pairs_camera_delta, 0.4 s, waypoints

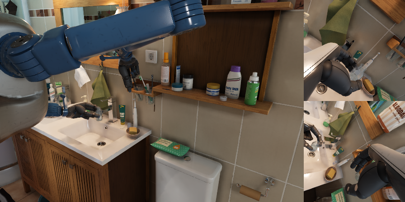R -130 -82 1205, 17 91 38, -15 -36 92, 53, tips 21 30 177, 34 105 178, 9 104 178, -14 57 94, -30 55 85. L -345 83 1377, 94 35 5, -6 32 -94, 34, tips 21 -39 176, 33 -94 178, 9 -94 177, -14 -61 80, -31 -59 73. Camera 1544, 1 -94 -33

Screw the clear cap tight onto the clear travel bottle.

R: position x=+96 y=+1 z=-69 rotation rx=-0.4 ry=+22.8 rz=+12.0 grip=-13 thumb thumb_x=+0 thumb_y=+6 thumb_z=-1 index index_x=+0 index_y=-4 index_z=-1 middle middle_x=+0 middle_y=-4 middle_z=-1 ring ring_x=+0 ring_y=+0 ring_z=-1 little little_x=+0 little_y=+0 little_z=-2 | L: position x=+62 y=-26 z=-54 rotation rx=+0.3 ry=+3.5 rz=+1.2 grip=-15 thumb thumb_x=+2 thumb_y=-22 thumb_z=-6 index index_x=-1 index_y=+9 index_z=-2 middle middle_x=-1 middle_y=+12 middle_z=-4 ring ring_x=+0 ring_y=+0 ring_z=+0 little little_x=+1 little_y=+0 little_z=+0
